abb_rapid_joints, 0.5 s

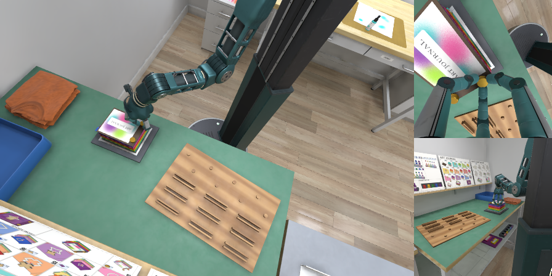R joints -21 10 98 -21 -74 -148, 478 114 98, -1 0 -100, -98 19 1, 16, tips 0 -18 151, 14 8 151, -14 8 151. Torso joints 836. Base. Camera 450 560 863, -25 -39 -89, -96 25 15
MoveAbsJ [-21.0,10.1,98.2,-20.5,-74.3,-148.4], vmax, fine, tool0;
g_MoveTo 16.4;
Set_thumb [0.0,-17.7,151.3];
Set_index [13.9,8.1,150.6];
Set_middle [-13.7,7.9,151.3];
Set_torso [835.9];
Set_base [0.0,0.0,0.0];

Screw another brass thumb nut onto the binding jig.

MoveAbsJ [-25.7,20.6,82.7,-41.2,-104.3,-94.0], vmax, fine, tool0;
g_MoveTo 1.4;
Set_thumb [0.0,-12.5,148.6];
Set_index [7.7,3.9,147.7];
Set_middle [-6.7,3.9,147.2];
Set_base [-0.1,0.0,0.0];
